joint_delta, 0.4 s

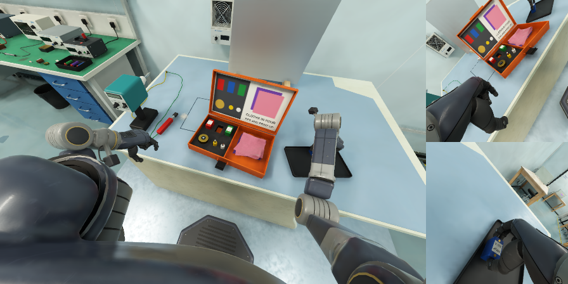R joints 12 41 -10 67 -26 -89 59, 596 -363 45, 0 0 -100, 40 -92 0, 48, tips 15 14 125, 24 76 125, 6 76 125, -10 40 66, -21 40 59. L joints 107 28 -57 128 66 -110 -33, 298 339 142, 0 0 -100, -90 43 0, 33, tips 15 -14 124, 15 -80 126, 7 -44 74, -10 -40 66, -22 -39 59. Torso joints 523. Base. Camera 101 21 616, 55 16 -82, 28 -96 0

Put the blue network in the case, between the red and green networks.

R500500500500500500500483t501517498i499492499m500492498r500500495l501501496 L500500500500500500500501t500500500m500501499r500500500l500500500 B500500500
